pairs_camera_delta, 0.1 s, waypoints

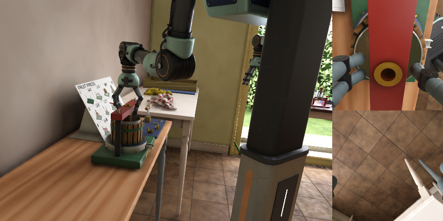R 518 -167 1444, -8 97 25, -83 8 -56, 126, tips 0 -75 146, 12 74 147, -12 74 147. L -164 -15 1041, -8 97 25, 98 11 -13, 56, tips 0 38 145, 12 -36 147, -12 -36 147. Base. Camera 1228, 7 -97 -25

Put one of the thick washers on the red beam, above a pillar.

R: position x=+0 y=+0 z=+0 rotation rx=+0.1 ry=+0.0 rz=+0.0 | L: position x=+2 y=-14 z=-4 grip=+1 thumb thumb_x=+0 thumb_y=+0 thumb_z=+0 index index_x=+0 index_y=+0 index_z=+0 middle middle_x=+0 middle_y=+0 middle_z=+0 | base forward=+0 left=+0 turn_left=+0.0
